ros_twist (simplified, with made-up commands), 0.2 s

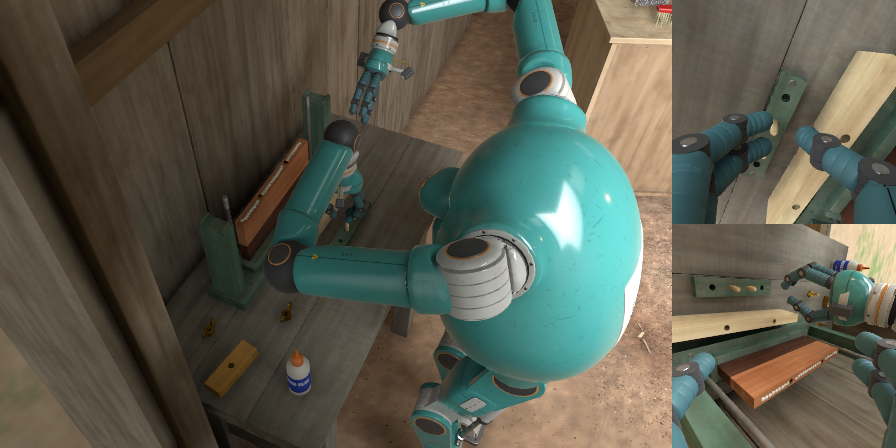R 413 -216 264, 0 73 -68, -14 68 72, 110, tips 0 -64 145, 12 63 147, -12 63 147. L 383 -38 118, 2 -4 -100, 94 33 1, 18, tips 0 18 146, 12 -17 147, -12 -17 147. Base. Camera -11 824 1162, 28 -60 -75, -91 -42 0

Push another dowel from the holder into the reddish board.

right_twist: {linear: {x: 0.000, y: 0.000, z: 0.000}, angular: {x: 0.00, y: 0.00, z: 0.00}}
right_gripper: {position: 0.110}
right_thumb: {thumb_x: 0.000, thumb_y: 0.000, thumb_z: 0.000}
right_index: {index_x: 0.000, index_y: 0.000, index_z: 0.000}
right_middle: {middle_x: 0.000, middle_y: 0.000, middle_z: 0.000}
left_twist: {linear: {x: 0.031, y: -0.142, z: -0.108}, angular: {x: 0.22, y: 0.07, z: 0.02}}
left_gripper: {position: 0.018}
left_thumb: {thumb_x: 0.000, thumb_y: 0.000, thumb_z: 0.000}
left_index: {index_x: 0.000, index_y: 0.000, index_z: 0.000}
left_middle: {middle_x: 0.000, middle_y: 0.000, middle_z: 0.000}
cmd_vel: {linear: {x: 0.000, y: 0.000}, angular: {z: 0.00}}
